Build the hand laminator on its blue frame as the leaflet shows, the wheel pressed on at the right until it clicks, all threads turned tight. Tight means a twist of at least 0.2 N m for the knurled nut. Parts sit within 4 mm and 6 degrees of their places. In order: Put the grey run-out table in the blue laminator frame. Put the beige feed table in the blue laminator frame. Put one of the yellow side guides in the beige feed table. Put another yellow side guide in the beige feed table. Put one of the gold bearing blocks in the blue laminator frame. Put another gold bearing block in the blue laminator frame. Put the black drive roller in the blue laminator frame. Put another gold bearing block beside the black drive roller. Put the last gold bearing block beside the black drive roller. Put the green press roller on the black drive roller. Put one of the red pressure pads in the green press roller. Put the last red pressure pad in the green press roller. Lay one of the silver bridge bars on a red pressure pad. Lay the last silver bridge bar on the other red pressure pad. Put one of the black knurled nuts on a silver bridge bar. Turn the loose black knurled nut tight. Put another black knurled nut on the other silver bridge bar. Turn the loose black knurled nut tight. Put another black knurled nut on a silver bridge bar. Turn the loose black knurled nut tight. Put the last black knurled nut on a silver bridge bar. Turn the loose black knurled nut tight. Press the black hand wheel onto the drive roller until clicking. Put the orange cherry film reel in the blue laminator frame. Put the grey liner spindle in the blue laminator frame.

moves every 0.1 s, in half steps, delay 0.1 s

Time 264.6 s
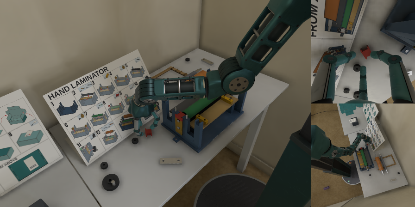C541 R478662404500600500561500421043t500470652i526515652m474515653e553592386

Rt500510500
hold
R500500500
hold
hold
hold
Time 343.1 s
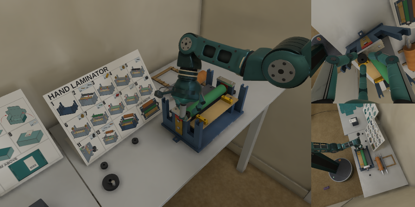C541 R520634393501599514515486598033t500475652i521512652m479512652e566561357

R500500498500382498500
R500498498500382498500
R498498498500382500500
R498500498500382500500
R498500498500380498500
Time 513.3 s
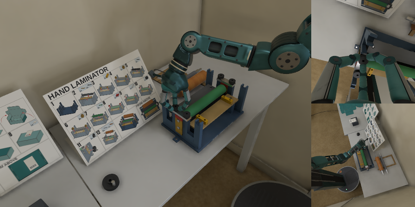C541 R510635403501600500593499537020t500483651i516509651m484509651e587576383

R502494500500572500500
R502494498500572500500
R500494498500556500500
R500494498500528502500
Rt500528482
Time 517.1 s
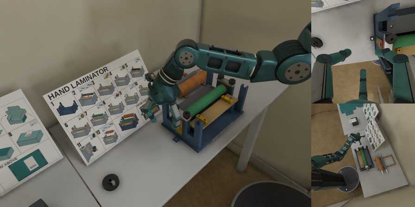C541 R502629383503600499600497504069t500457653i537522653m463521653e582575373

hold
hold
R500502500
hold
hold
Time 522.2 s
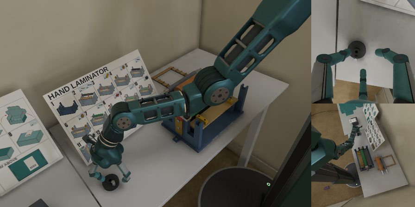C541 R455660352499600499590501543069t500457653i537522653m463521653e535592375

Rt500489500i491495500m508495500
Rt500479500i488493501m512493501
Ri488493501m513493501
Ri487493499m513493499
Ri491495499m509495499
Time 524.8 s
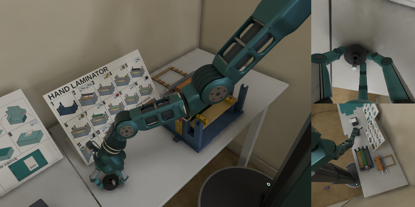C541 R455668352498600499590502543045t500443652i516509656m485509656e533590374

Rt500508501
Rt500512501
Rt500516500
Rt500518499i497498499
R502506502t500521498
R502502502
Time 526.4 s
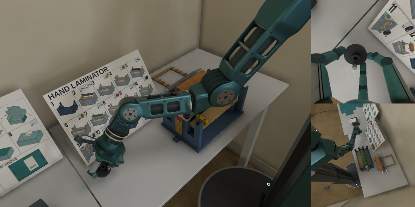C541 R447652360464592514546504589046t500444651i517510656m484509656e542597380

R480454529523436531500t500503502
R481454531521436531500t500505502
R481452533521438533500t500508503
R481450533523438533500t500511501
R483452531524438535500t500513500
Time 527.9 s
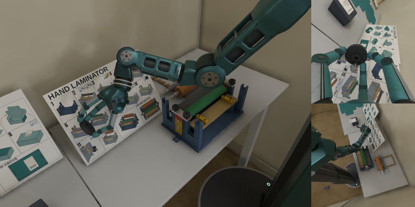C541 R436622378419548466443451566046t500445653i517510656m483510657e537594396

B487500500
R502498500 B473500499
B460500498
B449500498
B442500498
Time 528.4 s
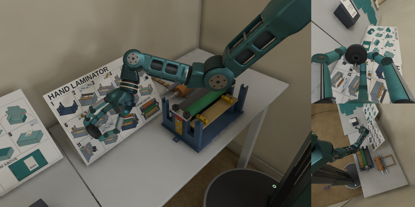C541 R447623372419548466443452566046t500445653i517510656m483510657e551594389

B438500498
B439500499
B443500499
B450500499
B460500500
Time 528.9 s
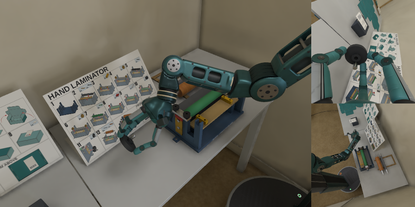C541 R476622357419548466443451567046t500445653i517510656m483510657e579594375

B474500500
R494504503500500500500 B488500500
B498500497
B504500490
B506500480
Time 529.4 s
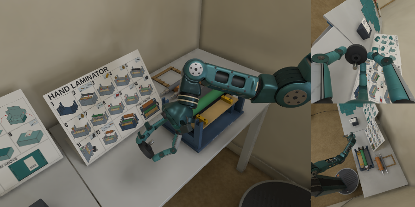C541 R484622354418548467444451567046t500445653i517510656m483510657e585594372

R502498502 B508500471
B510500462
R503498504 B513500453
B515500445
R497502505 B517499438
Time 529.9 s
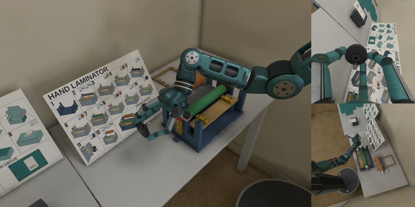C541 R482622380415548479454451574046t500445653i517510656m483510657e584594386

B518499431
B519499428
R502498502 B520499424
B521499420
B522499418
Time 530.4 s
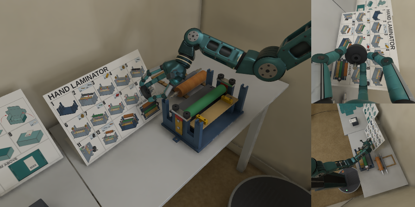C541 R487622431412548502475451584046t500445653i517510656m483510657e587594409

B522498418
B522498418
B521498420
B520499424
B519499428
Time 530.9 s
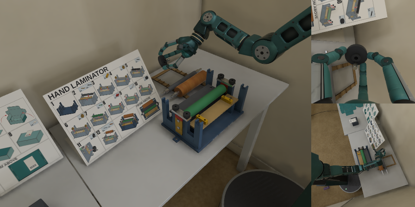C541 R509622484417548528502451587046t500445653i517510656m483510657e598594433

B518499432
B517499438
R500500498 B515499446
B512499453
B510499461
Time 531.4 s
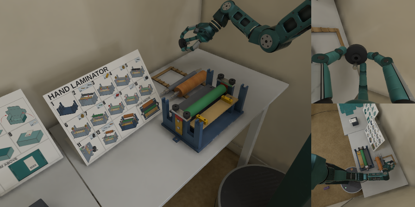C541 R536622519426548547522451585046t500445653i517510656m483510657e610594448

B508499470
R497498496 B505500480
B503500490
hold
hold
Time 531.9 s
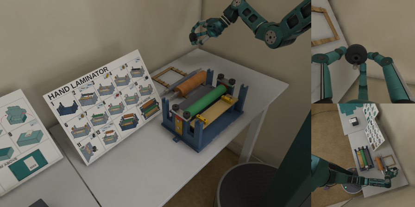C541 R547622529430548553529451582046t500445653i517510656m483510657e614594451

hold
hold
hold
R513512478511484506500
R527526453522466513500
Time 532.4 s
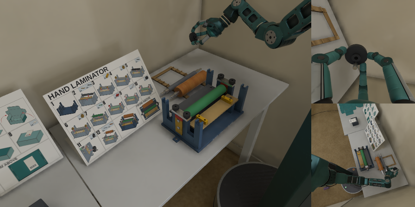C541 R548623527427545551526449582046t500445653i517510656m483510657e615595450

R542534431531454519500
R548536420538446522500
R551540413544444521500
R551542411546444521500
R550542407546444521500
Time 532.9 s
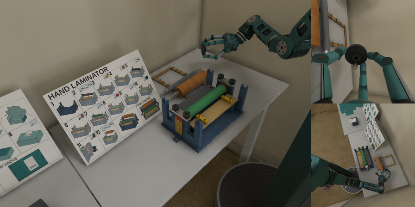C541 R559632505403516521501424565046t500445653i517510656m483510657e625602440

R550540405546444521500
R550538405546444521500
R550538405546444521500
R548536407546446523500
R548536409544446523500
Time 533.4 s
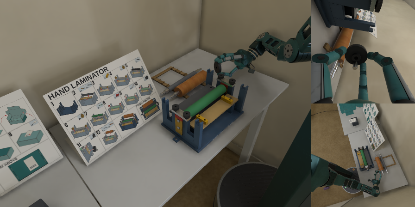C541 R573642478404497473495404526046t500445653i517510656m483510657e629604437

R549538411544446523500
R545536416542448524500
R527528427531458519500
R509518444520470513500
R499510468511484506500
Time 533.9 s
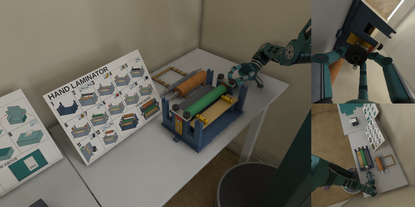C541 R582650457424496435510401495046t500445653i517510656m483510657e630605435

hold
hold
R500500502500500500500
hold
hold
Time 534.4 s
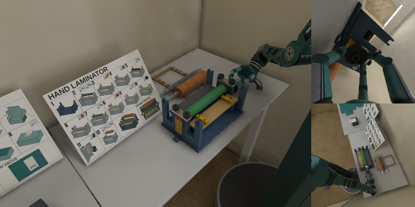C541 R582651455425496433511401493046t500445653i517510656m483510657e629605434

R493500495
R486502490500502500500
R484502488
R484502488500502500500
R484500486
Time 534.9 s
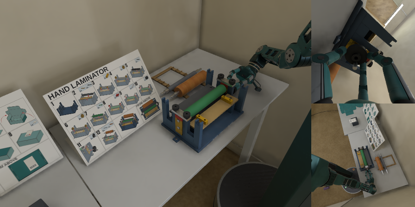C541 R579652453425497434511401493046t500445653i517510656m483510657e629606431

R486500486
Rt500501499
Rt500502498
Rt500504498
Rt500507498
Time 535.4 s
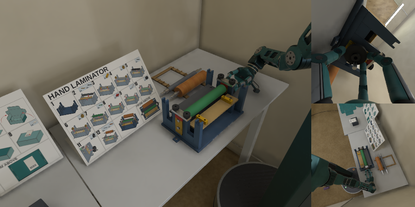C541 R577652451425497434511401493047t500443652i517510656m484509656e628606429

R498500498t500510499
R495500497t500512500
R491500493t500514501
R488500490
R488500490t500502501
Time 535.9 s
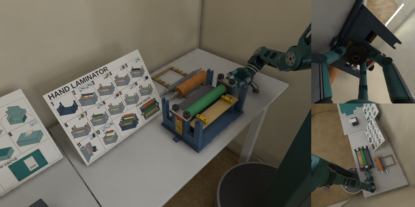C541 R575652450425497434510401493046t500445652i517510656m483510656e628607428

R490498489t500503500
R491498491t500504500
R491500491t500507500
R491500491t500511500
R491500491t500513500
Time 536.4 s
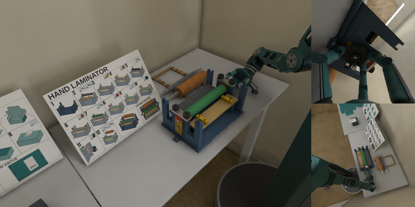C541 R574651449424497435511401493046t500443653i516509656m484509656e627607426

Rt500516499m503498499
R497500494t500504500
R502500500t500505500
R505500503t500507500
R507500507t500510499
R511500508t500512499
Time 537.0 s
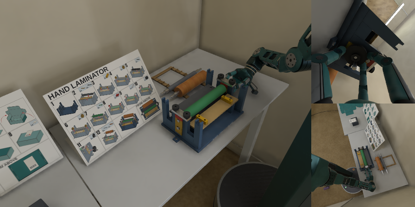C541 R574652449425496434511401493046t500444653i517510656m484509656e628607428

R512500510t500514498
hold
R505498507
hold
hold
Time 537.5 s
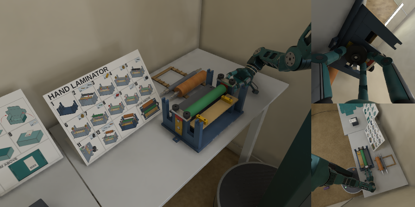C541 R575652450425496434511401494046t500445652i517510656m483510657e628607429

Rt500493500i502501500m498501500
Rt500488499i504502500m496502500
R505498505t500483499i505503500m495503500
Rt500491499i503502500m497502500
Rt500502500i501501498m499501498
Rt500508501i500500497m499500497
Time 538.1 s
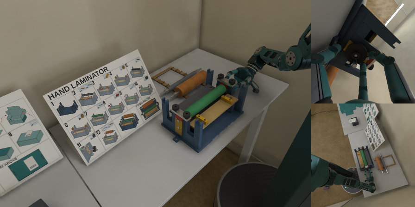C541 R576651451425496435511401493062t500430651i521512656m479512656e628607429

Rt500507501
Rt500504501m498501498
Ri501501499
hold
hold
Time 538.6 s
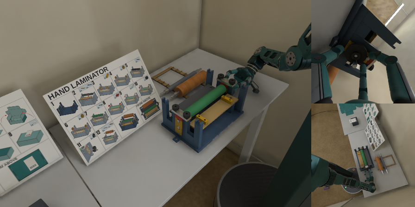C541 R576651451425496434511401493058t500438653i522512653m478513653e628607429

hold
R509500509
R516500514
R514500512
hold
hold
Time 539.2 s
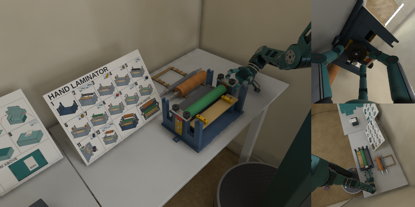C541 R578652453424496435511401493058t500438653i522513653m478513653e628606431

hold
hold
R491484522516494498500t500517500i517510500m484510500
R479470546533486493500t500512500i521512500m479512500
R462468565549476490500t500507500i521512500m479512500
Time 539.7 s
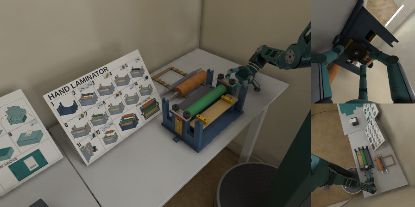C541 R577649456427503432509402485063t500446653i528516653m472516653e627605432

R448472571561468490500i512507499m488507499
R437468561566462492500
R432466543566458492500
R434470529566458492500
R438480520566458492500
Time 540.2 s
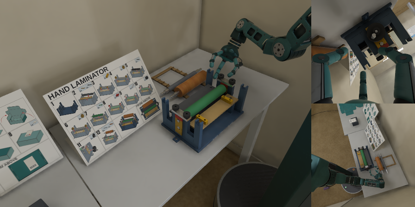C541 R563643471454550427515423438086t500448653i545526652m456526652e615601440

R443490509564456492500
R445500501563454490500
R445508499563456490500
R445514497563456490500
R447518496563456490500
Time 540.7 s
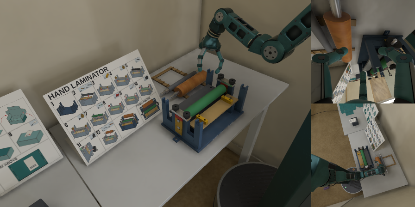C541 R548643474486590458542467415087t500448653i545526652m455526652e605601433

R451520496560458493500
R461526496550466494500
R473530496536474496500
R486520498520486497500
hold
